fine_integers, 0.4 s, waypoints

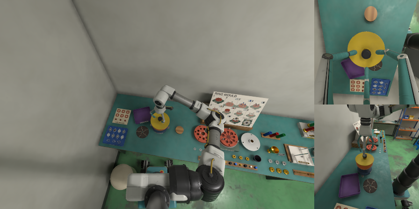R 478 -27 222, 0 1 -100, -82 57 1, 69, tips 0 -42 199, 35 20 200, -35 20 199. Base. Camera 43 -8 1226, 48 0 -88, -1 -100 0
47787,-2733,22233,-14548,27814,115,6867,0,-4176,19905,3528,1967,19950,-3452,2032,19922,0,0,0

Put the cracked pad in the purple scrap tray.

45094,5077,22162,-14770,27721,116,11704,0,-6561,19968,5648,3302,19962,-5650,3310,19935,-6,29,1
